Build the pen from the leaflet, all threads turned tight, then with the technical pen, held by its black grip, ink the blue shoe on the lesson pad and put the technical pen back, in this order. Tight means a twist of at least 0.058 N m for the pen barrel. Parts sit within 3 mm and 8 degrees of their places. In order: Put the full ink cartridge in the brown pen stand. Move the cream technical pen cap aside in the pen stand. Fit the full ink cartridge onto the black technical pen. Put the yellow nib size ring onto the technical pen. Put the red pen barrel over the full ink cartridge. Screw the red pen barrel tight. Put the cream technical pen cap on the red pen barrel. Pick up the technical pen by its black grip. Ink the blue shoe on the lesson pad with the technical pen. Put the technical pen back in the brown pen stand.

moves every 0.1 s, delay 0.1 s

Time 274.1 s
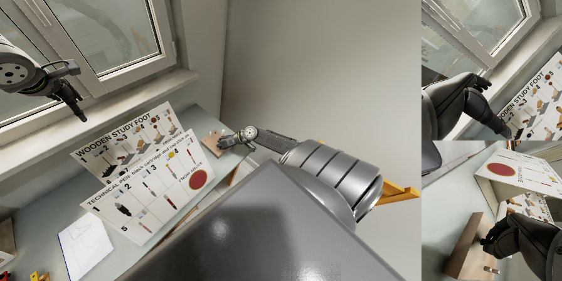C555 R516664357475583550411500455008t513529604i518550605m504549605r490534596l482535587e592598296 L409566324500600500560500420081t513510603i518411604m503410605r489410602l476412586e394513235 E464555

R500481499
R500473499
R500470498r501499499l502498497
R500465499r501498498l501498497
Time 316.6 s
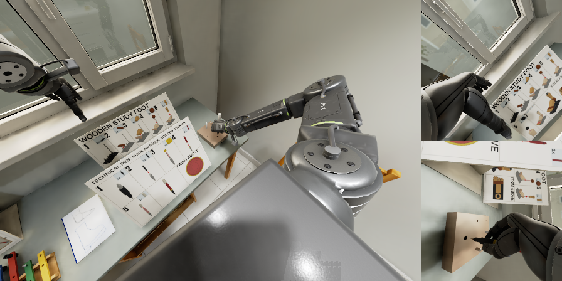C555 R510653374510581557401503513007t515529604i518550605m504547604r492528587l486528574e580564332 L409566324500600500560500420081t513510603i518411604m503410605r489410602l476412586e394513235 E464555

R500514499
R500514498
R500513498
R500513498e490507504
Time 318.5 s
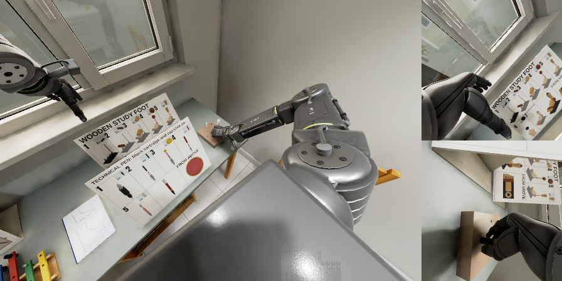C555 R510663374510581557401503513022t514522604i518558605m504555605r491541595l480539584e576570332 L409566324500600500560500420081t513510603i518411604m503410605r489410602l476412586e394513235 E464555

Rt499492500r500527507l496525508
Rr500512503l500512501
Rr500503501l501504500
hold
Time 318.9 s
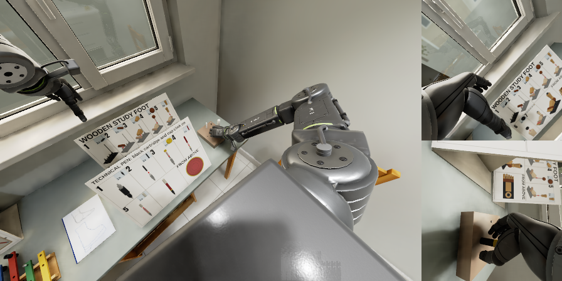C555 R510663374510581557401503513038t513514604i518565605m504564605r490565602l477566592e576570332 L409566324500600500560500420081t513510603i518411604m503410605r489410602l476412586e394513235 E464555

hold
R500499498
R499498491
R497496483
R496494476
R495491473
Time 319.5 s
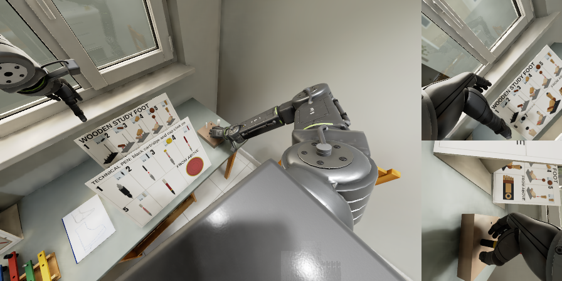C555 R509663371510581557401503513038t513514604i518565605m504564605r490565602l477566592e577570332 L409566324500600500560500420081t513510603i518411604m503410605r489410602l476412586e394513235 E464555

R495483474
R496473476
R496460480
R497449483
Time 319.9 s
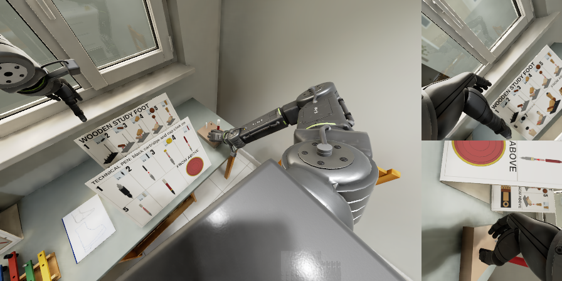C555 R508656363510581558401503513038t513514604i518565605m504564605r490565602l477566592e581566331 L409566324500600500560500420081t513510603i518411604m503410605r489410602l476412586e394513235 E464555

R497443484
R497444485
R498453487
R498465491
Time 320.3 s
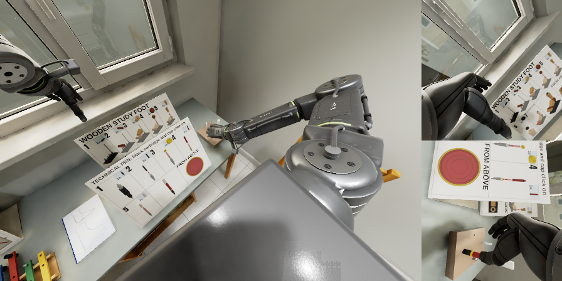C555 R507638357510581558401503513038t513514604i518565605m504564605r490565602l477566592e589558327 L409566324500600500560500420081t513510603i518411604m503410605r489410602l476412586e394513235 E464555

R499479495
R499491497
hold
hold
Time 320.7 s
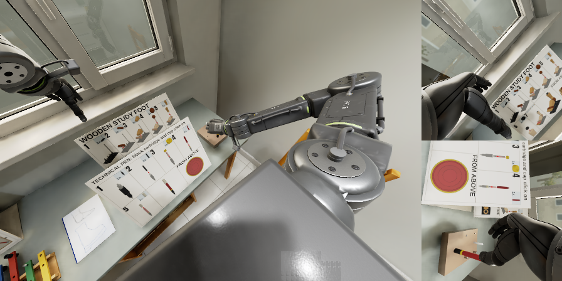C555 R507631356510581557401503513038t513514604i518565605m504564605r490565602l477566592e591557325 L409566324500600500560500420081t513510603i518411604m503410605r489410602l476412586e394513235 E464555

hold
hold
hold
hold
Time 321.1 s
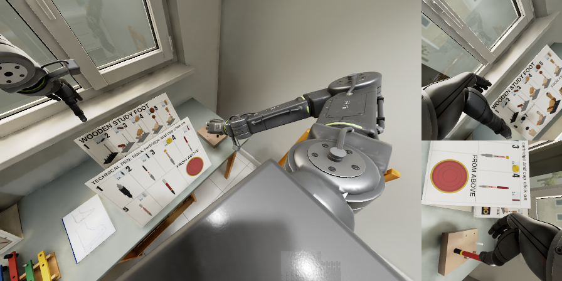C555 R507631356510581557401503513038t513514604i518565605m504564605r490565602l477566592e591557325 L409566324500600500560500420081t513510603i518411604m503410605r489410602l476412586e394513235 E464555

hold
hold
hold
hold
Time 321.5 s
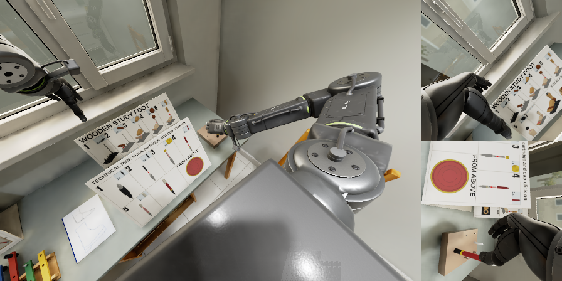C555 R507631356510581557401503513038t513514604i518565605m504564605r490565602l477566592e591557325 L409566324500600500560500420081t513510603i518411604m503410605r489410602l476412586e394513235 E464555

done
